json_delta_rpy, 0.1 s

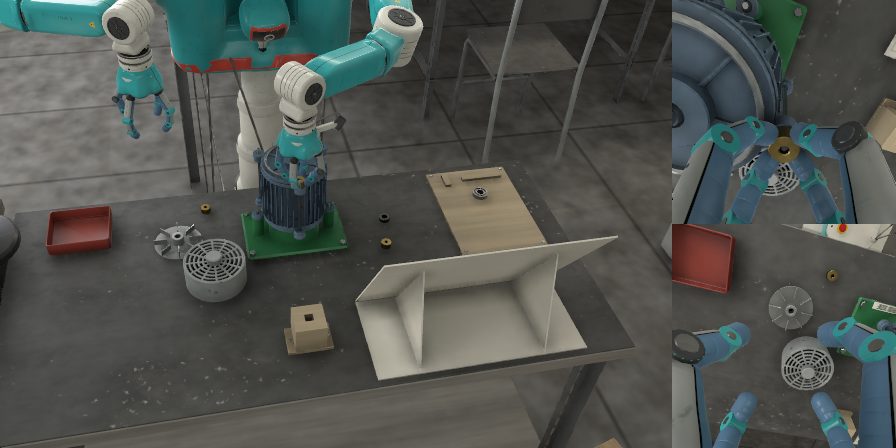R 421 -261 302, -1 0 -100, 51 86 0, 66, tips 0 -40 123, 39 0 123, 0 40 123, -40 0 123. L 539 18 218, -1 0 -100, 42 91 -1, 16, tips 0 15 123, 15 0 123, 0 -14 123, -14 0 123. Base. Camera 1606 -150 1118, -71 16 -69, 19 98 4

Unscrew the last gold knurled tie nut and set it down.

{"left": {"position": {"x": -0.1, "y": 0.3, "z": 0.5}, "rotation": {"roll": 0.0, "pitch": 0.1, "yaw": 6.2}, "grip": 0.01, "thumb": {"thumb_x": 0.0, "thumb_y": 5.9, "thumb_z": 3.8}, "index": {"index_x": 9.0, "index_y": -1.0, "index_z": 6.5}, "middle": {"middle_x": 0.0, "middle_y": -8.4, "middle_z": 6.0}, "ring": {"ring_x": -9.0, "ring_y": -1.0, "ring_z": 6.5}}}
